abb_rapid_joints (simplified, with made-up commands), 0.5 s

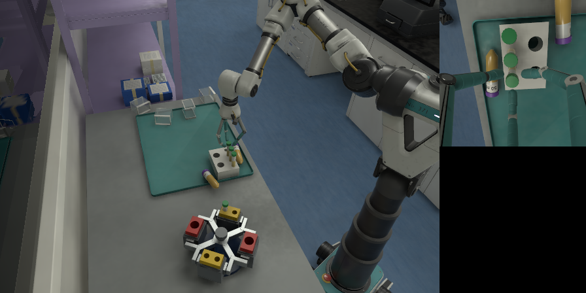R joints 36 118 -77 127 86 -46 71, 211 -599 123, 0 0 -100, 54 -84 0, 32, tips 0 -22 199, 19 11 199, -20 11 199. Torso joints 445. Base. Camera 954 177 1054, -50 -56 -66, -75 66 1
MoveAbsJ [35.5,118.1,-77.3,127.2,86.3,-46.3,71.3], v10, fine, tool0;
g_MoveTo 31.9;
Set_thumb [0.0,-22.5,199.0];
Set_index [19.1,11.0,199.3];
Set_middle [-19.5,11.1,199.5];
Set_torso [445.2];
Set_base [0.0,0.0,0.0];

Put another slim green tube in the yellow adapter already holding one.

MoveAbsJ [35.4,117.9,-77.5,127.3,85.6,-46.0,71.9], v10, fine, tool0;
g_MoveTo 23.3;
Set_thumb [0.0,-18.5,199.0];
Set_index [15.1,9.0,199.3];
Set_middle [-15.5,9.1,199.5];
